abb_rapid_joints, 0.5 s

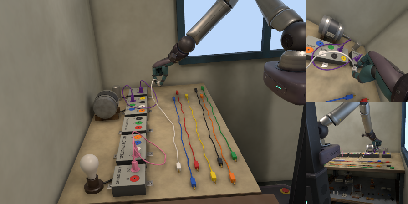R joints 68 56 43 99 49 -18 -83, 562 -321 118, 14 -7 -99, 89 -42 16, 2, tips 17 35 124, 16 58 126, 6 45 63, -10 42 56, -22 42 51. Torso joints 716. Base. Camera 600 985 580, 0 -92 -40, -100 3 -8
MoveAbsJ [68.2,56.4,43.1,98.7,48.9,-18.2,-82.9], vmax, fine, tool0;
g_MoveTo 1.9;
Set_thumb [16.8,34.8,124.1];
Set_index [15.7,58.4,125.8];
Set_middle [6.3,44.9,63.1];
Set_ring [-10.4,42.1,56.1];
Set_little [-22.0,41.7,50.9];
Set_torso [716.1];
Set_base [0.0,0.0,0.0];

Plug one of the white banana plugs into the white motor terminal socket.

MoveAbsJ [71.6,65.2,54.1,97.2,50.4,-17.9,-69.5], vmax, fine, tool0;
g_MoveTo 0.0;
Set_thumb [18.4,48.8,120.0];
Set_index [17.9,44.3,120.8];
Set_middle [6.3,44.9,63.0];
Set_ring [-10.7,42.3,55.9];
Set_little [-21.5,41.7,50.8];
Set_base [-0.2,0.1,0.0];
